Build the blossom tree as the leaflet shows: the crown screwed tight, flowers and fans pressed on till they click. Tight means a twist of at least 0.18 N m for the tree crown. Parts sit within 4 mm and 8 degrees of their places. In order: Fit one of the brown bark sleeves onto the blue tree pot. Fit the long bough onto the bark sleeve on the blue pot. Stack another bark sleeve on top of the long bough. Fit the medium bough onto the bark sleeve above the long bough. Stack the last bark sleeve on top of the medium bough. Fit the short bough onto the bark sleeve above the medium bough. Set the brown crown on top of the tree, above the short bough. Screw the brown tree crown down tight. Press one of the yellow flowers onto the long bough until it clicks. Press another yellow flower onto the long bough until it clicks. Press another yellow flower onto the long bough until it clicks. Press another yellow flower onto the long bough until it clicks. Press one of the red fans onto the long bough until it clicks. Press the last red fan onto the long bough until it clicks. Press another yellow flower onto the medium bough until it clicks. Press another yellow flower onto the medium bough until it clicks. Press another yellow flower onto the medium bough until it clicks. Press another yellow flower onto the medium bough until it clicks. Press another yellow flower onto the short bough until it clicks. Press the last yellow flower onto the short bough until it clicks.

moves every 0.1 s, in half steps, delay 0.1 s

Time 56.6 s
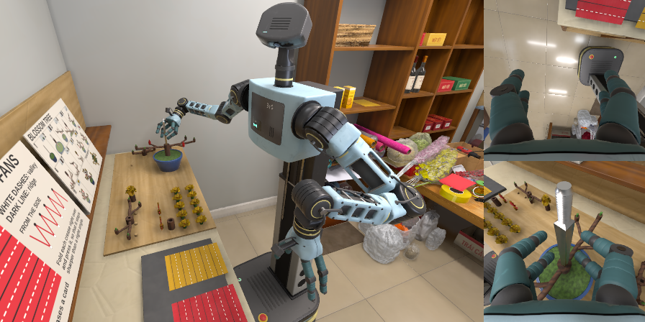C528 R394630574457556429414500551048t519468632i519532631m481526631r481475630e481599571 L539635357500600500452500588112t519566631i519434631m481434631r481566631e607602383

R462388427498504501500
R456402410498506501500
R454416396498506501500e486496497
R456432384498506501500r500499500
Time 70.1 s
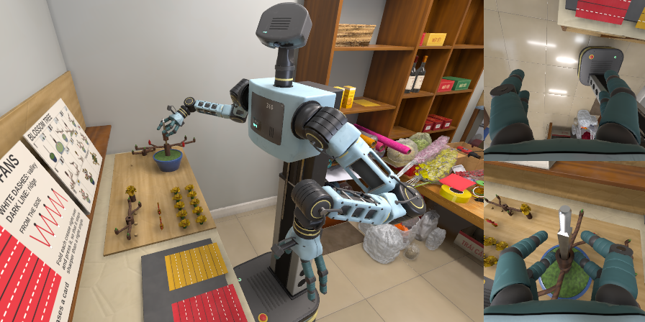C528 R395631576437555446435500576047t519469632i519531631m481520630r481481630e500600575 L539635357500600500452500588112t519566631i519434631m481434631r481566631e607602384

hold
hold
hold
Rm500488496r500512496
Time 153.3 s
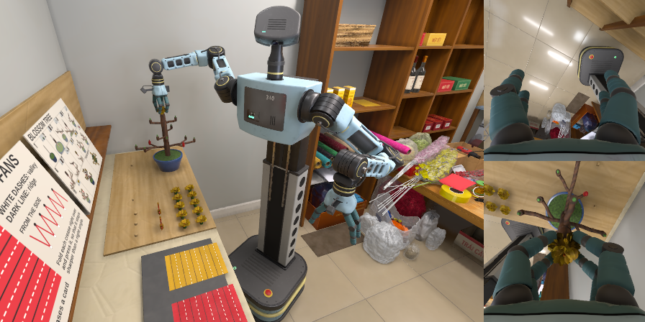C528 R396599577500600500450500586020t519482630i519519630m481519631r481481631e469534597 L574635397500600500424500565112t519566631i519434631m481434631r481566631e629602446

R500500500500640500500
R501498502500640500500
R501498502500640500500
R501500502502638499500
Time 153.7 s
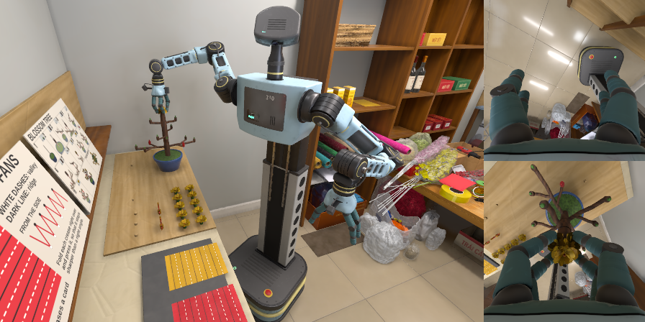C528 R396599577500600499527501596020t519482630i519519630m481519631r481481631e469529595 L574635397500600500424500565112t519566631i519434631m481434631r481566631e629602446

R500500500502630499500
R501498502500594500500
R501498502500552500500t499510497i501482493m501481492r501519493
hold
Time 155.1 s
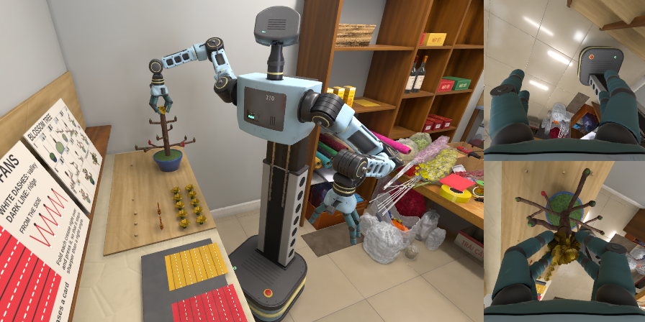C528 R396599577500600500566500575031t519477631i519524631m481524631r481476631e468525592 L574635397500600500424500565112t519566631i519434631m481434631r481566631e629602446

R502500499501368502500i500501500m500501500
R502500499500366500500t500499500
R502498499500366500500t500501500
R500498500500366500500t500501500
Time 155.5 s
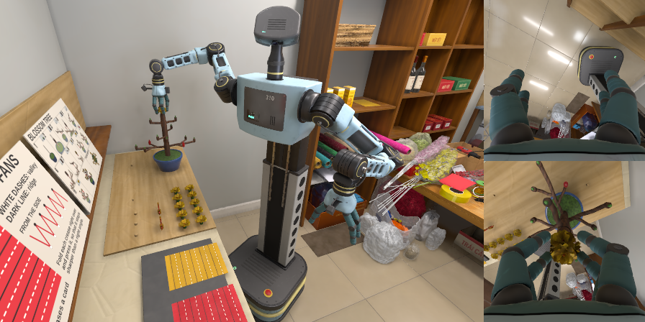C528 R396599577500600500495500600037t518473631i519526631m481527631r481473631e469531596 L574635397500600500424500565112t519566631i519434631m481434631r481566631e629602446

R500500500500366500500
R502500499500366500500
R502500499500366500500
R502498499500368500500
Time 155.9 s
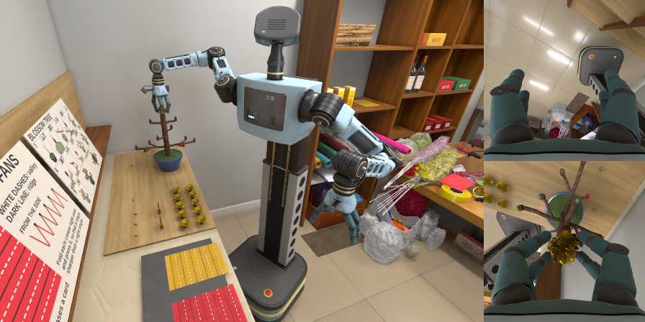C528 R396599577500600500427500568036t518474631i519526631m481527631r481473631e469535598 L574635397500600500424500565112t519566631i519434631m481434631r481566631e629602446

R500500500500368500500
R500500500500366500500
R500500500500366500500
R500498500500366500500
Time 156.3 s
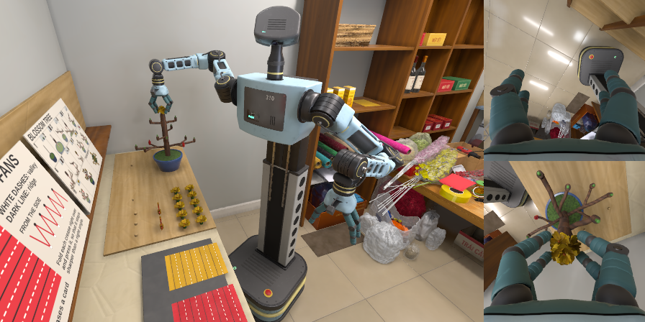C528 R396599577500600500400500498036t518474631i519526631m481527631r481473631e469539599 L574635397500600500424500565112t519566631i519434631m481434631r481566631e629602446

R502498499500366500500
R502498499500366500500
R502500499500366500500
R502500499500366500500
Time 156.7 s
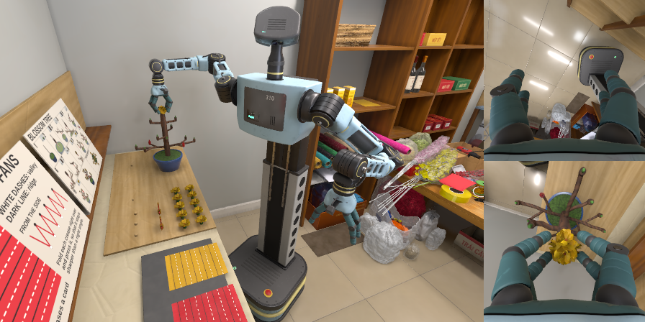C528 R396599577500600499430499429036t518474631i519526631m481527631r481473631e469543600 L574635397500600500424500565112t519566631i519434631m481434631r481566631e629602446

R499500498500366500500
R499500498501366502500
R500500500501366502500
R502498499501368502500e500520504
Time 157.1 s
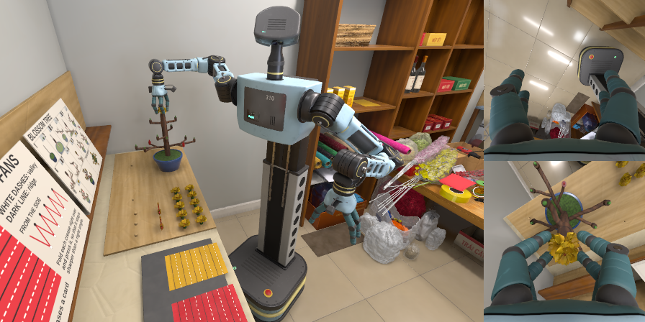C528 R396599577500600499500499400036t518474631i519526631m481527631r481473631e468545601 L574635397500600500424500565112t519566631i519434631m481434631r481566631e629602446

R502498499500368500500
R502498499502366499500
R502500499502366499500
R500500500501366502500
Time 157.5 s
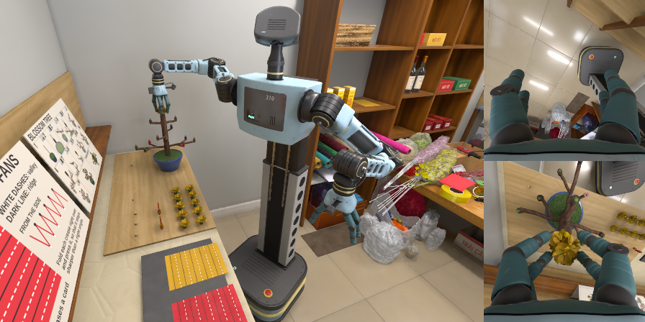C528 R396599577500600500569500428036t518474631i519526631m481527631r481473631e468548602 L574635397500600500424500565112t519566631i519434631m481434631r481566631e629602446

R502500499500366500500
R502500499500390500500
R502500499500430500500
hold
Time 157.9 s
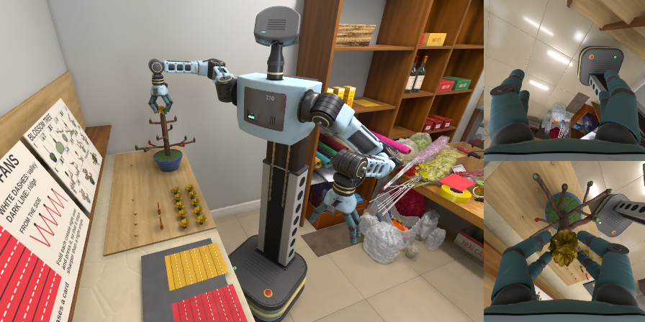C528 R396599577500600500600500491036t518474631i519526631m481527631r481473631e468550602 L574635397500600500424500565112t519566631i519434631m481434631r481566631e629602446

hold
hold
hold
Rt500505500i500496500m500495500r500505500
R500498500500502500500
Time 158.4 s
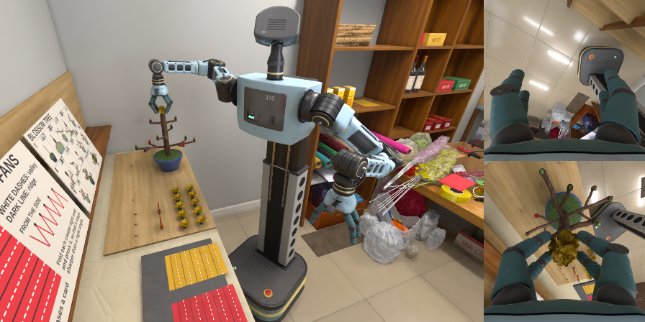C528 R396599577500600500600500498036t518474631i519526631m481526631r481473631e468550602 L574635397500600500424500565112t519566631i519434631m481434631r481566631e629602446

R500498500500504500500t500505500i500496500m500495500r500505500
R500498500500510500500t500505500i500496500m500495500r500505500
R502500499500546500500t500505500i500496500m500497500r500505500e500500500
R502500499500586500500t500501500m500499500r500500499
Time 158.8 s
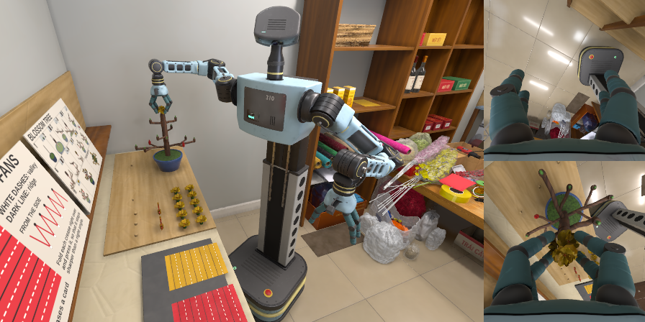C528 R396599577500600500600500495026t518480631i519522631m481522632r481478631e468550602 L574635397500600500424500565112t519566631i519434631m481434631r481566631e629602446

R502500499500620500500t500506498i500492498m500490497r500508498
R502500499500634500500t500512495i500484494m500481493r500517494
R502500499500640500500t500517493i500477490m500474489r500525490e502492499
R500500500500640500500r500523490
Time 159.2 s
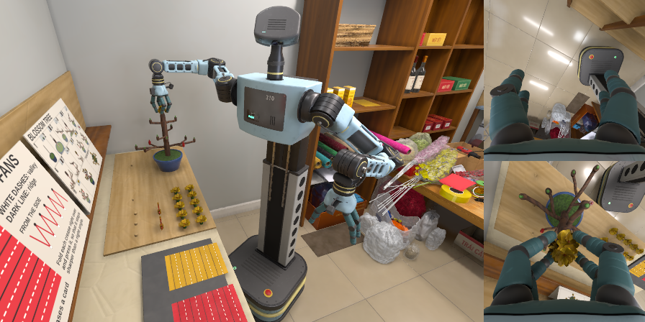C528 R396599577500600500576500435021t519482631i519519630m481520631r481481631e468549602 L574635397500600500424500565112t519566631i519434631m481434631r481566631e629602446

R500498500500642500500
R500498500500642500500
R500498500500642500500r500521491
R500500500499642498500
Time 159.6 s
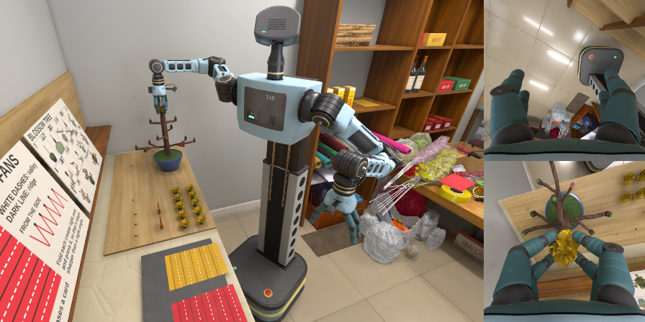C528 R396599577499600500505500400020t519482630i519519630m481519631r481482630e468547601 L574635397500600500424500565112t519566631i519434631m481434631r481566631e629602446

R500500500499642498500
R500498500500642500500
R500498500500640500500
R500500500500640500500
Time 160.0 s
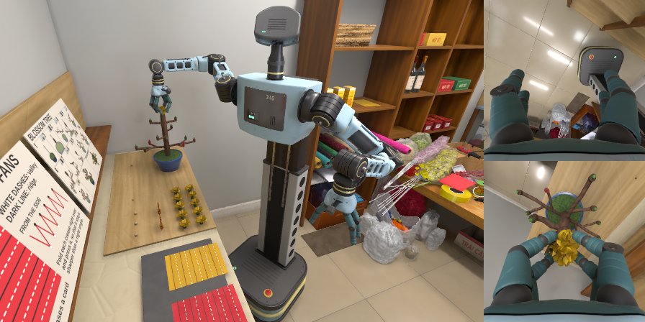C528 R396599577500600500430500428020t519482630i519519630m481519631r481482630e468543601 L574635397500600500424500565112t519566631i519434631m481434631r481566631e629602446

R500500500500640500500e500486496
R500500500500642500500
R500498500500642500500
R501498502500642500500
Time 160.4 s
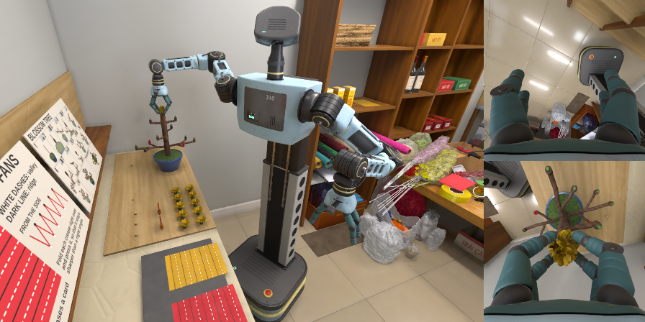C528 R396599577500600500400500501020t519482630i519519630m481519631r481482630e469540600 L574635397500600500424500565112t519566631i519434631m481434631r481566631e629602446

R501498502498642501500
R501500502498642501500
R501500502500642500500
R501498502500642500500
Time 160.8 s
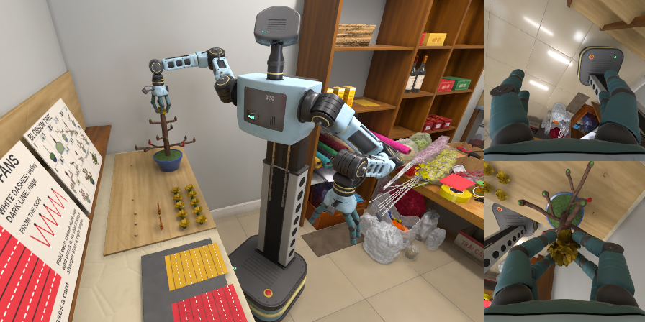C528 R396599577500600500432500574020t519482630i519519630m481519631r481482630e469536598 L574635397500600500424500565112t519566631i519434631m481434631r481566631e629602446

R501498502500642500500
R501498502500634500500
R501500502500596500500
hold
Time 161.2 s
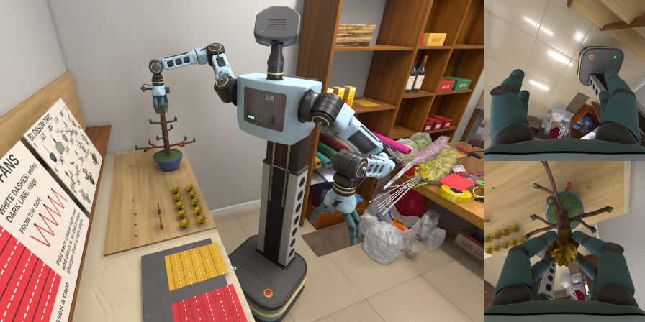C528 R396599577500600500505500600020t519482630i519519630m481519631r481482630e469531596 L574635397500600500424500565112t519566631i519434631m481434631r481566631e629602446

R501498502501518502500
hold
hold
hold
R501498502500518500500
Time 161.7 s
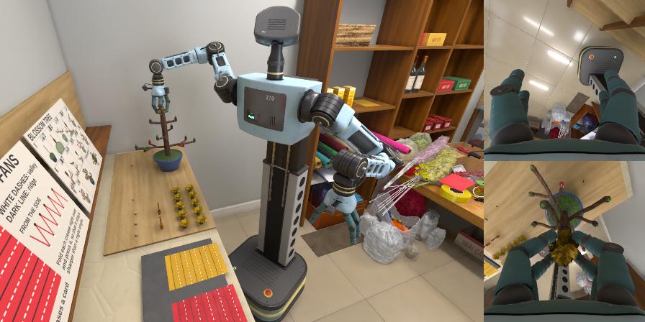C528 R396599577500600500519500598020t519482630i519519630m481519631r481482630e469530595 L574635397500600500424500565112t519566631i519434631m481434631r481566631e629602446

R501498502500536500500
R501498502500550500500
R503498501500554500500
R503498501500556500500
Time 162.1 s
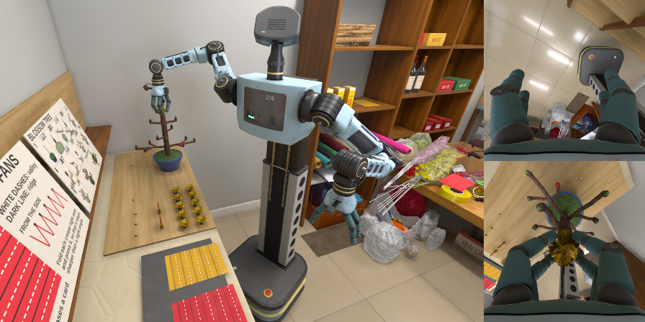C528 R396599577500600500534500594020t519482630i519519630m481519631r481482630e469529594 L574635397500600500424500565112t519566631i519434631m481434631r481566631e629602446

R503498501500556500500
R503498501500556500500
R501498502500552500500
R501498502501538502500
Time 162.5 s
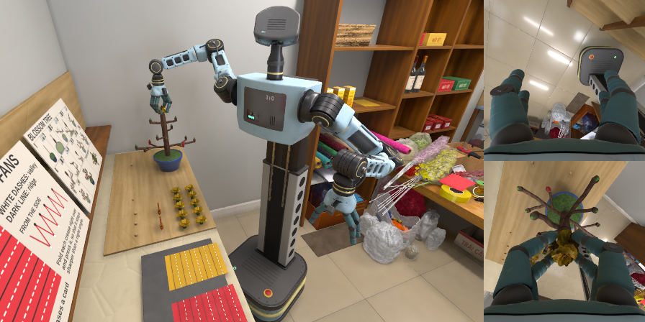C528 R396599577500600500561500579020t519482630i519519630m481519631r481482630e468526593 L574635397500600500424500565112t519566631i519434631m481434631r481566631e629602446

hold
hold
Ri501479491m501476490r501521492
Ri501479491m501476490r501521492
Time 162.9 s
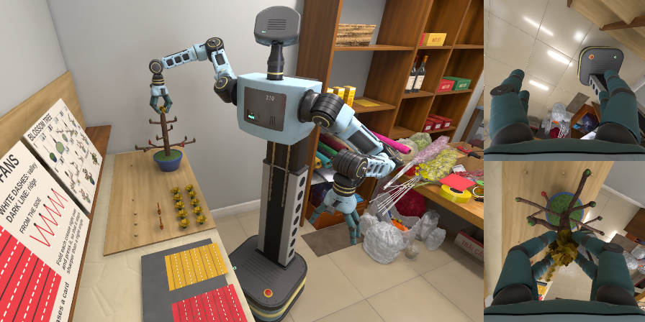C528 R396599577500600500573500568020t519482630i519518630m481519631r481482630e468525592 L574635397500600500424500565112t519566631i519434631m481434631r481566631e629602446

Rt499514495i501479491m501476490r501521492
R502498499500510500500i501479491m501476489r501521491
R502500499500524500500i501479491m501476489r501521491
R503500501500538500500i501479491m501476489r501521491
R503500501500546500500i501479491m501476489r501521491
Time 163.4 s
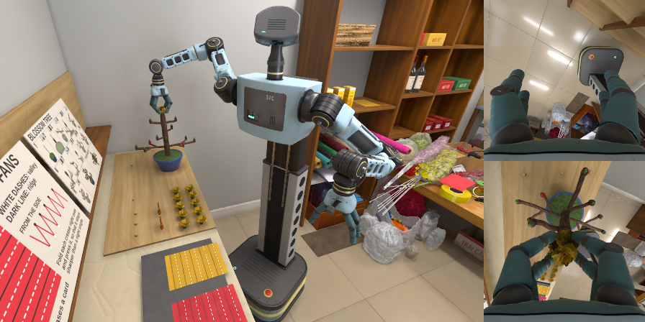C528 R396599577500600500578500563020t519482630i519518630m481519631r481482630e468525592 L574635397500600500424500565112t519566631i519434631m481434631r481566631e629602446

R502500499500540500500i501479491m501477489r501521491
R500500500500526500500i502479491m502477489r502521491
Ri502479491m502477489r502521491
Ri502479491m502477490r502521491
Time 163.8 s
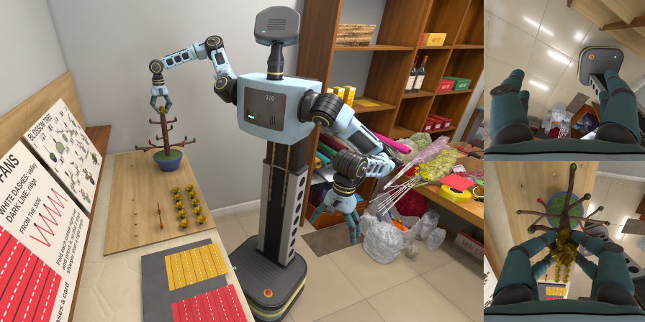C528 R396599577500600500589501546020t519482630i519518630m481519631r481482630e468523591 L574635397500600500424500565112t519566631i519434631m481434631r481566631e629602446

Ri502479491m502477490r502521491
Ri502479491m502477490r502521491
Ri502479491m502477490r502521492
Ri502479491m502477490r502521492
R501500502i502479491m502477490r502521492
Ri502479491m502477490r502521491
Ri502479491m502477490r502521491
Ri502479491m502477490r502521491
Ri502479491m502477490r502521491
Ri502479491m502477490r502521491
Ri502479491m502477490r502521491
R501502502500504500500t499516493i502477489m502474488r502523489
R501502502500512500500t499517493i502475488m502473487r502525488
R501500502500520500500i502475488m502472487r502525488e494486487
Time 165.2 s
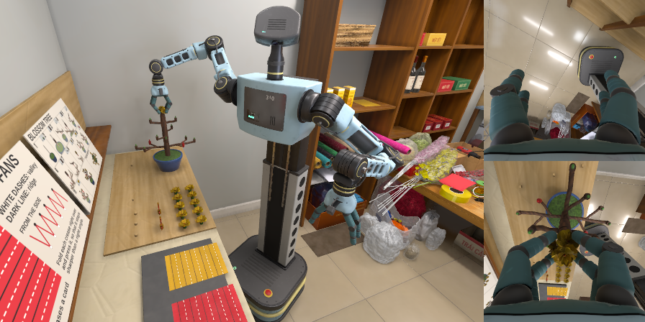C528 R396599577499600500589501545020t519482630i519518630m481519631r481482630e468523591 L574635397500600500424500565112t519566631i519434631m481434631r481566631e629602446

R501500502502526499500i502475488m502472487r502525489e492462466
R501500502500528500500i502475488m502472487r502525489e488448453
R501500502500522500500i502475488m502472487r502525489
Ri502475488m502472487r502525489
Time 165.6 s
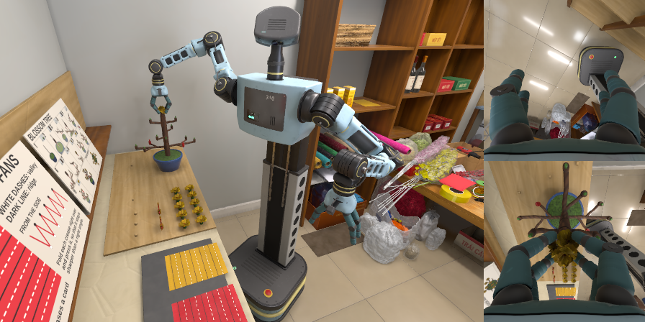C528 R396599577500600500594500534020t519482630i519518630m481519631r481482630e467519587 L574635397500600500424500565112t519566631i519434631m481434631r481566631e629602446

Ri502475488m502472487r502525489
Ri502475488m502472487r502525489
Ri502475488m502472487r502525489
Ri502475488m502472487r502525489
Rt500509497i501487495m501485495r501513495
Rt500499500i500499500m500499500r500499500
Rt500498500i500502500m500502500r500498500
Rt500496500i500504500m500504500r500496500
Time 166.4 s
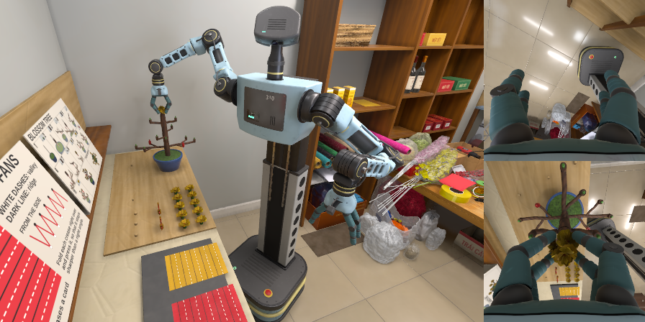C528 R396599577500600500595500531022t519481631i519519630m481520631r481481630e467516585 L574635397500600500424500565112t519566631i519434631m481434631r481566631e629602446

Rt500490500i500511500m500510500r500490500
Rt500475500i500526500m500525499r500475500
Rt500467500i500536500m500532500r500460498
Rt500464500i500534501m500534500r500461499
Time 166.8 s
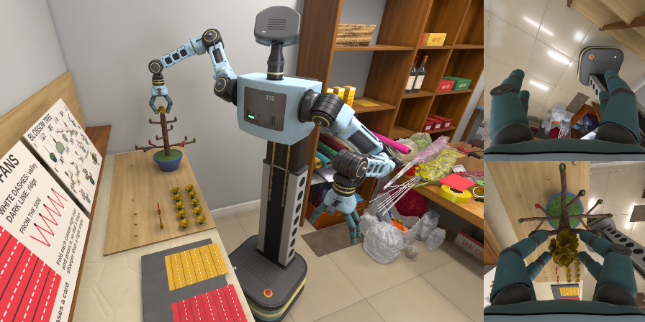C528 R396599577500600500595500530056t519463631i519535631m481535631r481465631e467516584 L574635397500600500424500565112t519566631i519434631m481434631r481566631e629602446

Rt500477500i500525500m500525500r500475500
Rm500515499r500489500
hold
hold
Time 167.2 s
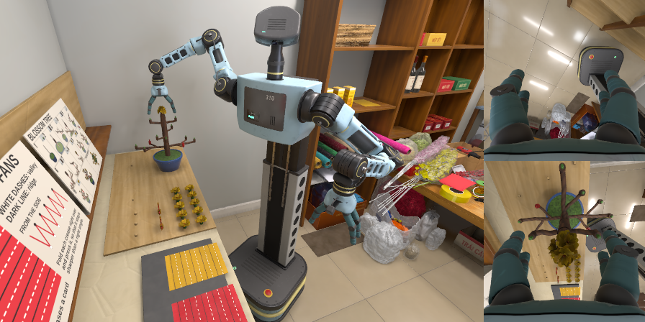C528 R396599577500600500596500530112t519434631i519565631m481565631r481434631e467516584 L574635397500600500424500565112t519566631i519434631m481434631r481566631e629602446

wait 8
R500502500502500499500
R502504499
R502508499
R502510499
R502510499e493498494
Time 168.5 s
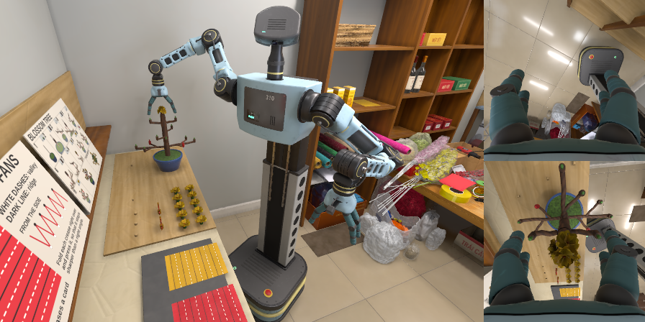C528 R396600577500600500596500530112t519434631i519566631m481566631r481434631e466516584 L574635397500600500424500565112t519566631i519434631m481434631r481566631e629602446

R500512500e493498494
R500512500e493498494
R500514500e492500497
R502516499e492500497
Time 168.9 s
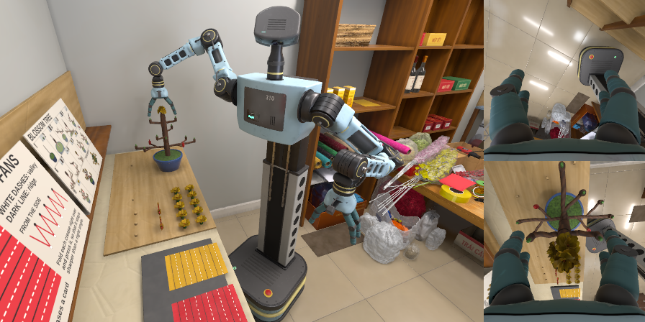C528 R396602577500600500595500530112t519434631i519566631m481566631r481434631e465516584 L574635397500600500424500565112t519566631i519434631m481434631r481566631e629602446

R502516499
R502516499
R501516502
R501516502
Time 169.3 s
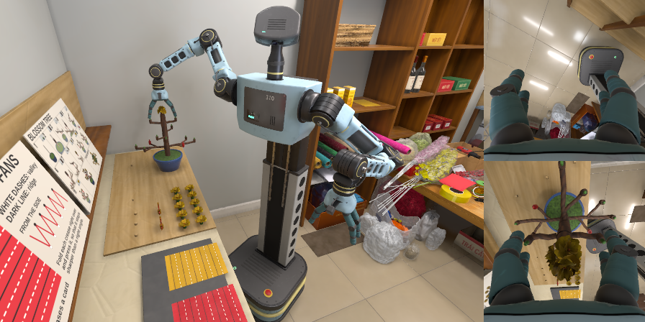C528 R396605577500600500595500530112t519434631i519566631m481566631r481434631e464516583 L574635397500600500424500565112t519566631i519434631m481434631r481566631e629602446

R501516502
R502516499
R502516499
R502514499e491500495
